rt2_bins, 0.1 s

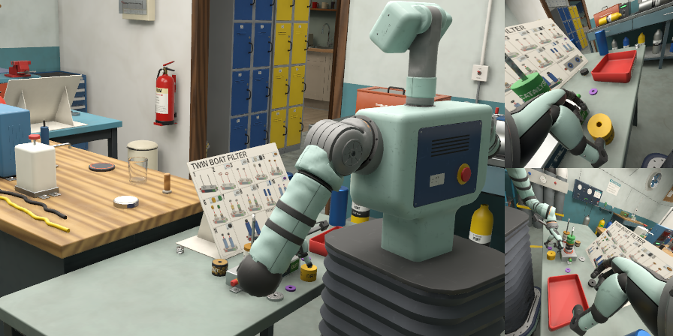R 380 -272 229, -37 21 -91, 50 87 0, 36, tips 13 6 94, 13 73 95, 5 37 62. L 282 51 50, -18 -38 -91, -91 41 1, 37, tips 12 -5 95, 13 -73 95, 5 -36 62. Base. Camera -837 1138 722, 76 -60 -26, -61 -79 4

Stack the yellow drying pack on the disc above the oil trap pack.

0 128 128 128 128 128 128 140 128 128 128 128 128 128 128 128 128 128 127 127 128 128 128 139 128 128 128 128 128 128 128 128 128 128 128 128
